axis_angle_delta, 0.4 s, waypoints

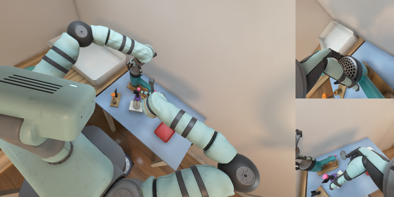R 440 -42 291, 20 73 -65, 69 -57 -43, 60, tips 13 -10 103, 13 87 104, 5 37 63. L 568 158 185, -1 -17 -98, 0 -98 17, 81, tips 12 10 103, 18 -84 106, 2 -83 105. Base. Camera 128 -181 835, 45 21 -87, 61 -78 13

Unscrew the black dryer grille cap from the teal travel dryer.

right position: 0.0 -0.1 0.0; gripper: 6.0; thumb: 0.0 0.0 0.0; index: 0.0 0.2 0.0; middle: 0.0 0.0 0.0
left position: 0.0 -0.1 0.0; rotation: 0.43 -0.51 -0.75 0.4; thumb: 0.1 0.5 -0.3; index: 0.0 -1.1 -0.5; middle: 0.1 -1.1 -0.2
base: 0.0 0.0 0.0
